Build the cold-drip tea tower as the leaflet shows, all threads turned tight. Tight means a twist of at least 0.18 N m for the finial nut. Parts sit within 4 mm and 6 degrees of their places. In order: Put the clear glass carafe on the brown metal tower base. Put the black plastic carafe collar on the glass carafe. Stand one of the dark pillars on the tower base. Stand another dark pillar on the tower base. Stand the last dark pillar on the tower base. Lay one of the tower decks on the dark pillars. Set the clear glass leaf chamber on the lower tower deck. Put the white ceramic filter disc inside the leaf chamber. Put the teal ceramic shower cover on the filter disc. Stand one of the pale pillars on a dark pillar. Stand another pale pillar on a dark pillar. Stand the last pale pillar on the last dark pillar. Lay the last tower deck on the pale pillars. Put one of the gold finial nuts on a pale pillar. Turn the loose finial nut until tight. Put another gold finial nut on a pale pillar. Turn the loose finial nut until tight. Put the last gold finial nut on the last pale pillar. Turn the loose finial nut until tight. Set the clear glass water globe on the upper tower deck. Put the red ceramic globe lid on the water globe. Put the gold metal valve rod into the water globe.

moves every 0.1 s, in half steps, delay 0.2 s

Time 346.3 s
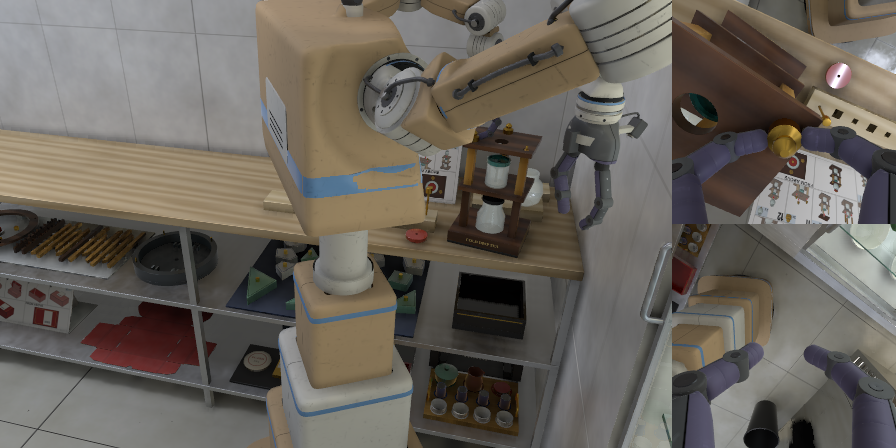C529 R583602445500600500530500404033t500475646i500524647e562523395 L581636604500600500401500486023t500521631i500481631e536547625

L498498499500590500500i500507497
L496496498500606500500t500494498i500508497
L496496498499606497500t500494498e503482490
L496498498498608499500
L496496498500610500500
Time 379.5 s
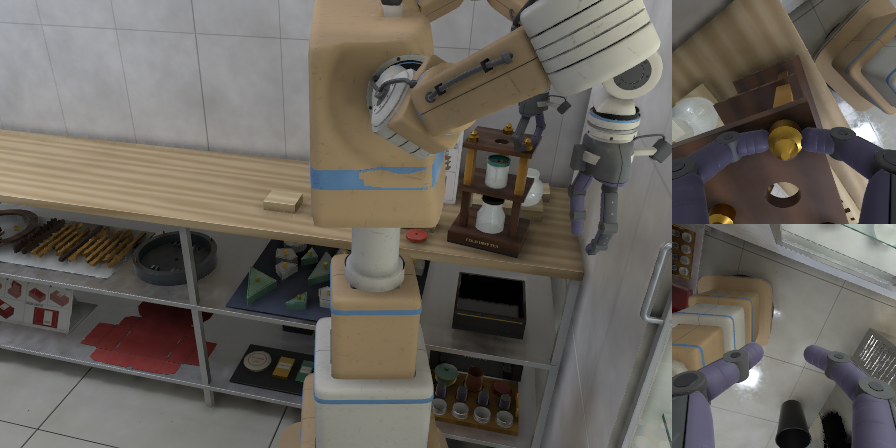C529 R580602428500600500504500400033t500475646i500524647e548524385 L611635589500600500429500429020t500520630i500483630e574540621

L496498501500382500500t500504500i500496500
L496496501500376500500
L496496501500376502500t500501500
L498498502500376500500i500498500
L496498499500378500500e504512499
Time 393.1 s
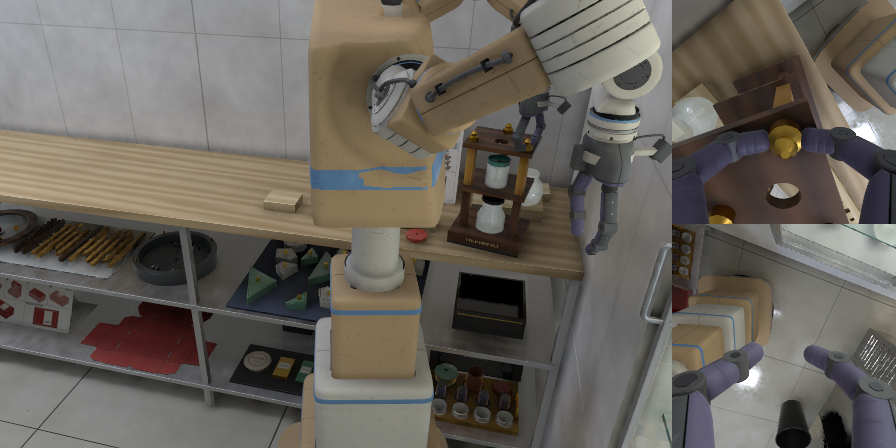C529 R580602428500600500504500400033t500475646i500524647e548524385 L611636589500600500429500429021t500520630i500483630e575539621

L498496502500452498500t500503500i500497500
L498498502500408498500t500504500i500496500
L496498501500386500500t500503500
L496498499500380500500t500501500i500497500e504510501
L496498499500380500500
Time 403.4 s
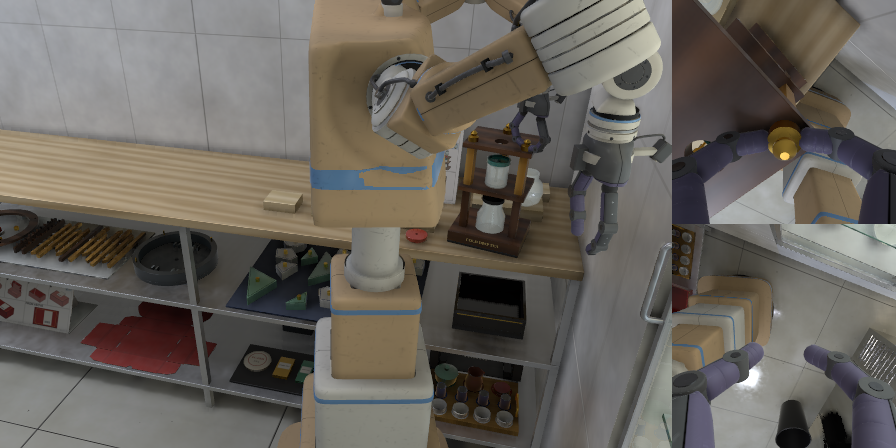C529 R580602428500600500504500400033t500475646i500524647e548524385 L611636589500600500540500408020t500519630i500482631e575542622

Lt500508501i500493500
Lt500504500
Li500497500
hold
Lt500499500
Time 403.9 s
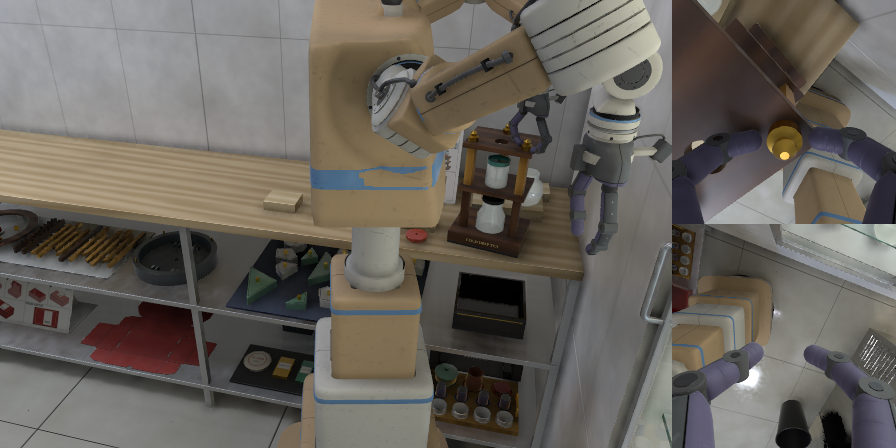C529 R580602428500600500504500400033t500475646i500524647e548524385 L611636589500600500540500408035t500526630i500475631e575542622

hold
L498496500
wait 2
L496494499
L496478501
L498462502
L498450502
L496444499
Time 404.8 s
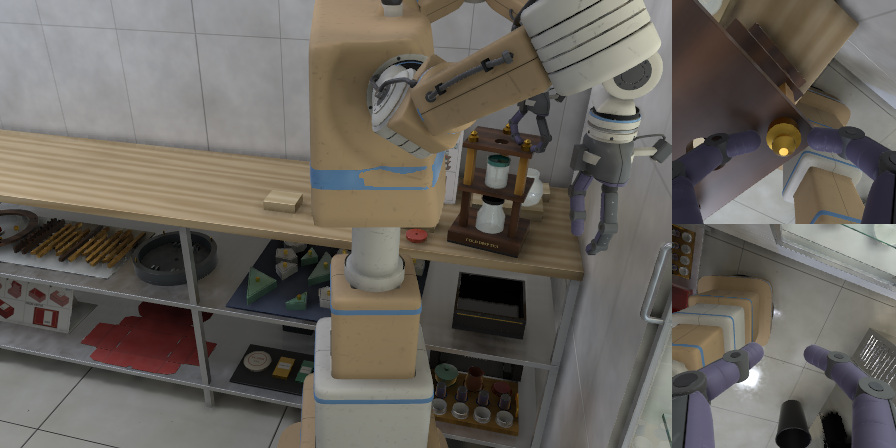C529 R580602428500600500504500400033t500475646i500524647e548524385 L610633589500600500540500408034t500525630i500475631e574540622

L496446499
L498456500
L498476502
hold
hold
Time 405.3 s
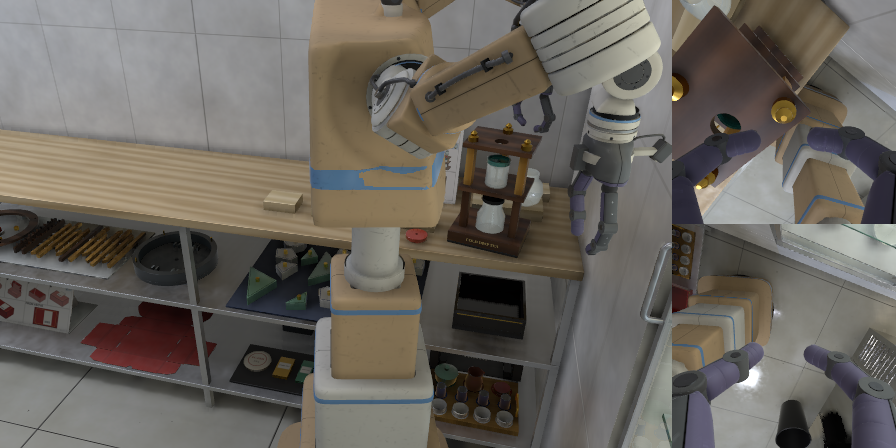C529 R580602428500600500504500400033t500475646i500524647e548524385 L611621589501600500540500408034t500525630i500475631e571534622

hold
Lt500502503i500498503
Lt500512510i500486511
Lt500528516i500468516
Lt500542513i500460513
Lt500533507i500465506
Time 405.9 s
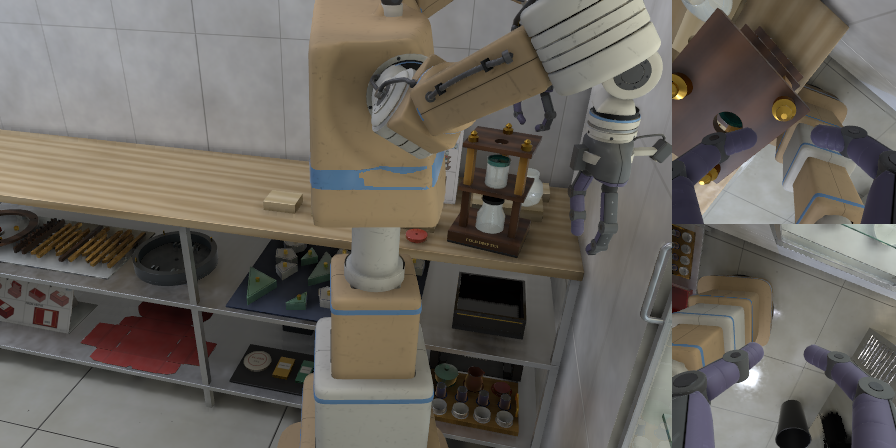C529 R580602428500600500504500400033t500475646i500524647e548524385 L610621589500600500540500408059t500537640i500462641e571534622

Lt500522500i500479500
Lt500509498
hold
Lt500501500i500501500
L503496515500500498500t500487500i500512500
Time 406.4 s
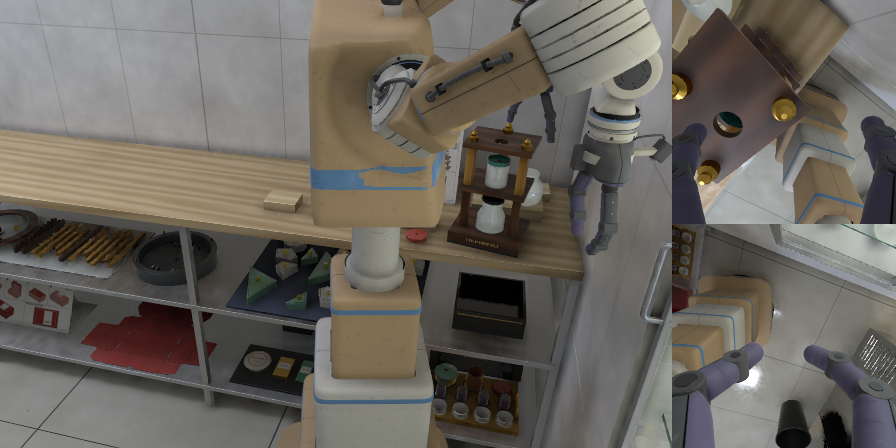C529 R580602428500600500504500400033t500475646i500524647e548524385 L610621589500600500540500408126t500574646i500426647e571534622

L512496539501498496500t500487500
L522496566504496493500i500510499
L530498587504496491500t500493499i500510499
L534498598504496491500t500495500i500511500
L533498600504496491500t500494500i500512500e486504517
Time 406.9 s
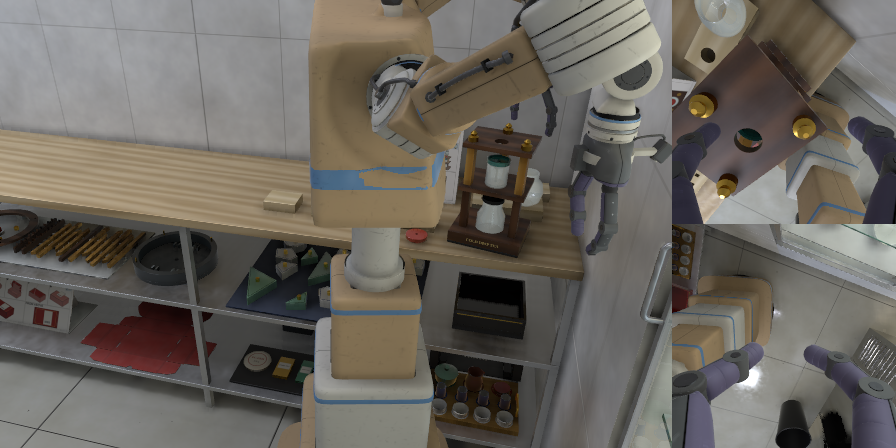C529 R580602428500600500504500400033t500475646i500524647e548524385 L615621601504600502542500409104t500560646i500440647e568535627

L532504597506496491500t500494500i500511500
L532514595507496489500t500493500i500505500
L530534587507494489500t500493500i500504500e500540518
L525556573507494487500t500498500i500501500e504554519
L517578553507494487500t500494500i500518498e502566521
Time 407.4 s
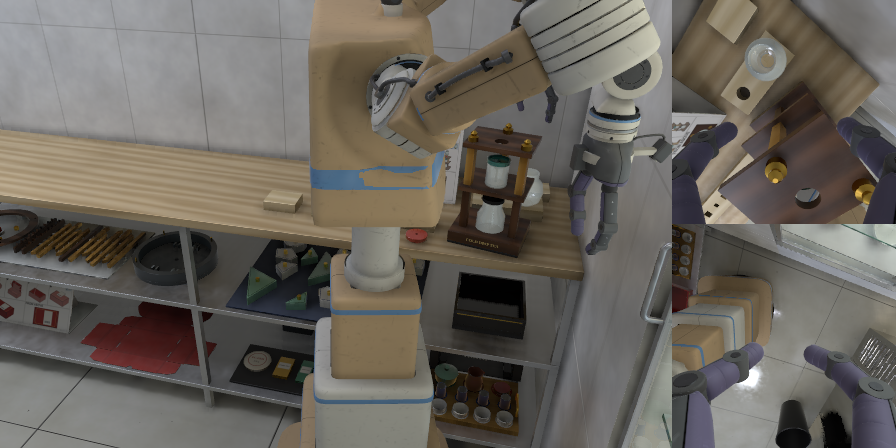C529 R580602428500600500504500400033t500475646i500524647e548523385 L624625626512599506545500411081t500550646i500453647e565540632

L509590533507494487500t500498500i500501500e502574519
L503596515507494489500t500497500
L499590504507496489500t500499500
L498574498504498491500
L497554495
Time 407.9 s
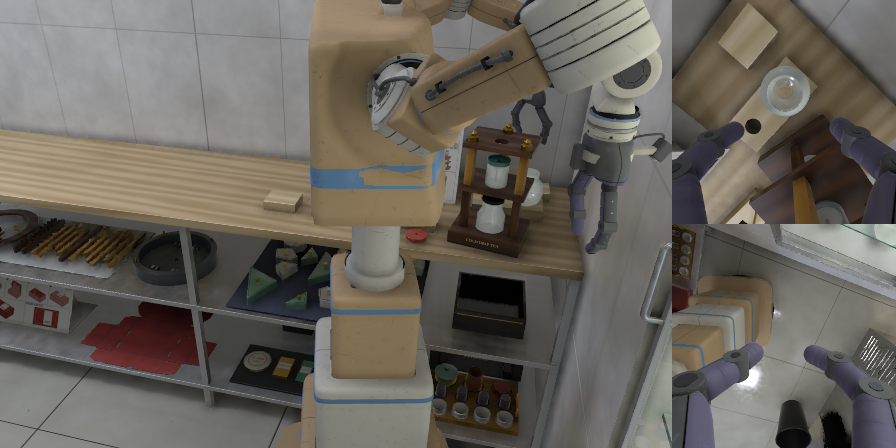C529 R580602428500600500504500400033t500475646i500524647e548523385 L628648635520597512550501413074t500546646i500456647e565556636

L497530495501498496500e504530501
hold
hold
L498496498
hold
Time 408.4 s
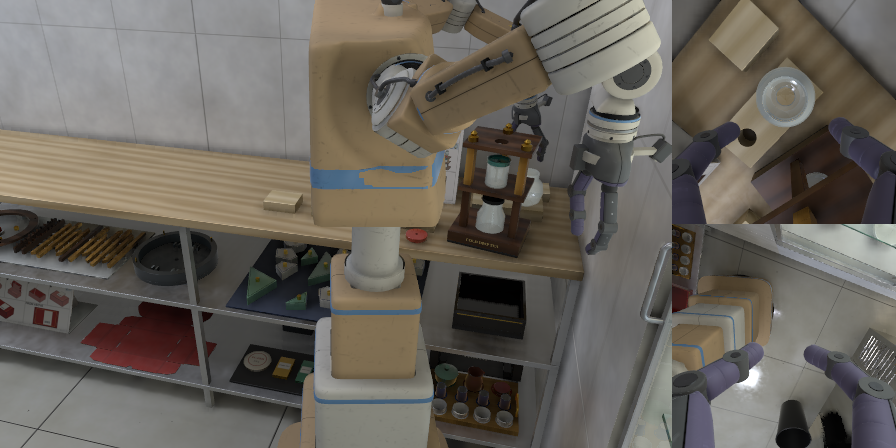C529 R580602428500600500504500400033t500475646i500524647e548523385 L628656635522597513551500414074t500546646i500455647e565561636

hold
hold
L499496496
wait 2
L498500500t500499500i500501500
L503522505t500496500i500506500
L508546508t500484498i500524497
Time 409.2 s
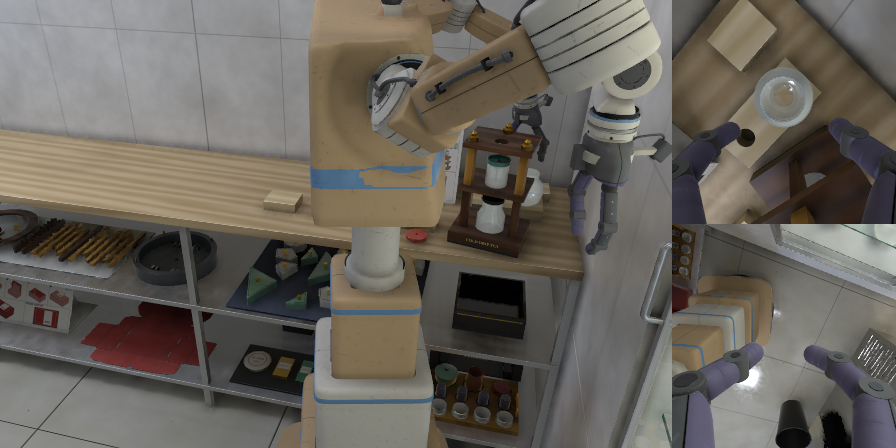C529 R580602428500600500504500400033t500475646i500524647e548523385 L628656635523597513551500414074t500546646i500455647e566561636

L512560509500502500500t500493499i500511499
L512562509t500501500i500497500
L510554508
L507540506t500505501
L502520502
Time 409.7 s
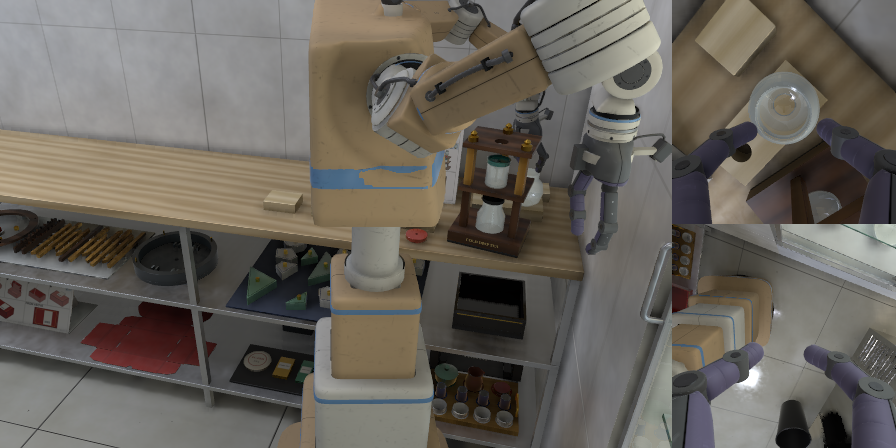C529 R580602428500600500504500400033t500475646i500524647e548523385 L631669637522597513550500413057t500539646i500465646e571570630

L498504500
hold
hold
Lt500495500i500505500
hold
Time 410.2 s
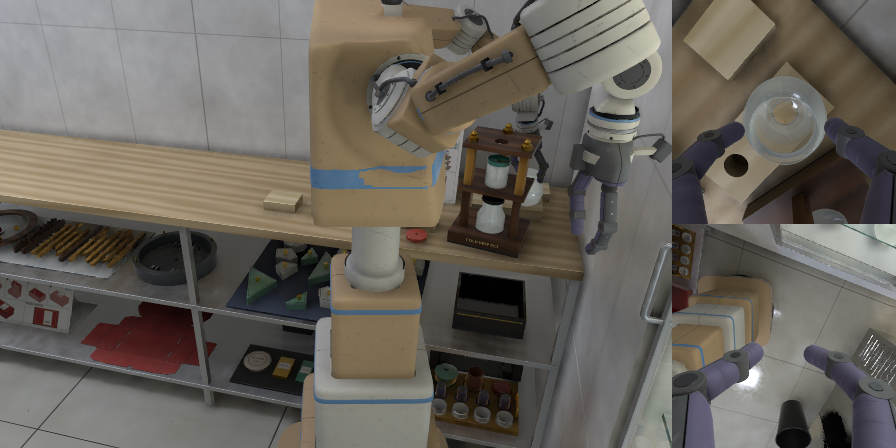C529 R580602428500600500504500400033t500475646i500524647e548523385 L632674637522597513550500413066t500542646i500459646e571573629

Lt500495500i500505500
Lt500495500i500505500
Lt500495500i500505500
Lt500495500i500505500
Lt500499500i500501500
Lt500492498i500512498
Lt500484496i500523494
Lt500478494i500530491
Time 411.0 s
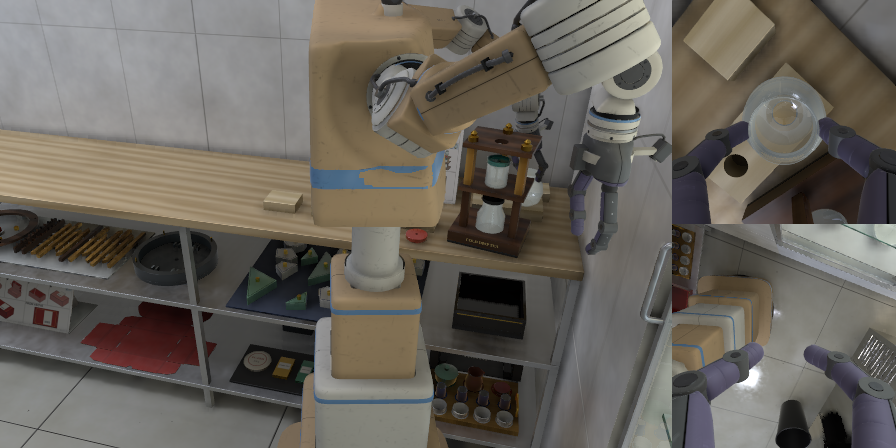C529 R580602428500600500504500400033t500475646i500524647e548523385 L632674637523597513550500413053t500535647i500466647e571573629

L496484499
L496462499t500478494i500531490
L498444498t500479494
L498434498
L497432497500498500500
